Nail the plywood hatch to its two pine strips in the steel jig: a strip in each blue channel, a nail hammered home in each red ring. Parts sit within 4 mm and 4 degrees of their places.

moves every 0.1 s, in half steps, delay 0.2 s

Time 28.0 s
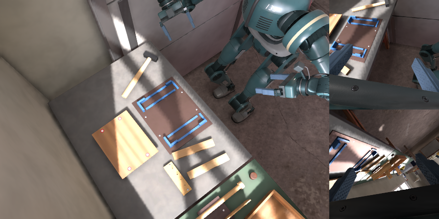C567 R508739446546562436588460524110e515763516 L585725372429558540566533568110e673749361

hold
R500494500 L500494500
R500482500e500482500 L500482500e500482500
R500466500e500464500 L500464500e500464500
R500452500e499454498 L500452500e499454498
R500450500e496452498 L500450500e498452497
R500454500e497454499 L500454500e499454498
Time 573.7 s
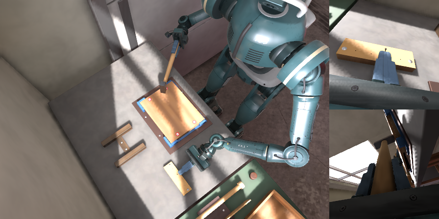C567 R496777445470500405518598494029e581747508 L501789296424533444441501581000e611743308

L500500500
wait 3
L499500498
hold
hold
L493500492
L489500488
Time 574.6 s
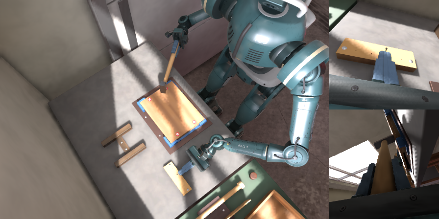C567 R496777445470500405518598494029e581747508 L501789295423532444441501581000e611744308

L487496489498500501500
L489492488
L490486490498500504500
L490482490497500506500
L490482490
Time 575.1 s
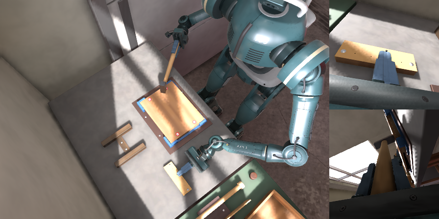C567 R497777445470500405518598494029e581747508 L500789294423532444441501581000e610744308

hold
hold
L490480490
L490476490
L490474490
L487472489
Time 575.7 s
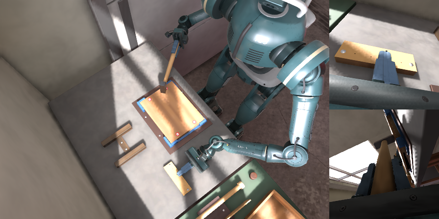C567 R496777445470500405518598494029e581747508 L500789294423532445442500581000e610743308

hold
L487472489493498508500
hold
hold
hold
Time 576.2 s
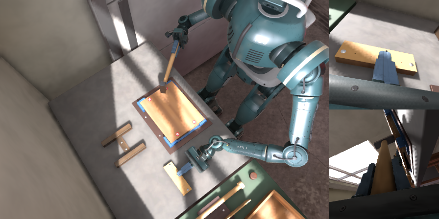C567 R496777445470500405518598494029e581747508 L500789294423532444441500581000e610743308

hold
hold
hold
hold
hold
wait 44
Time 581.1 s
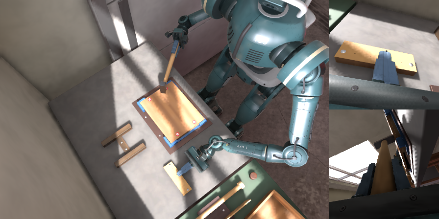C567 R496777445470500405518598494029e581747508 L500788294423531444441500581000e610743308

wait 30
L486472492
L484470496
hold
hold
L488470491
L492470486
L493470483
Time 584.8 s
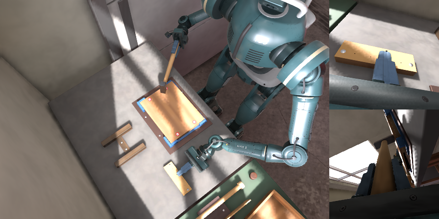C567 R496777445470500405518598494029e581747508 L500788295424532444441501581000e610744308

L490470487
L486472492
L488494503
hold
hold
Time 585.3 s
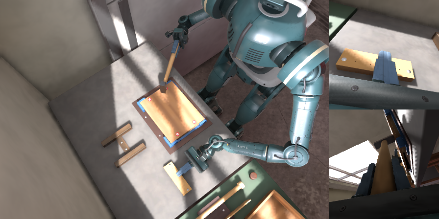C567 R497777445470500405518598494029e581747508 L499785293423528443441501581000e610743307

L495502496
L499502491
hold
L498500492500500500500
L496500493
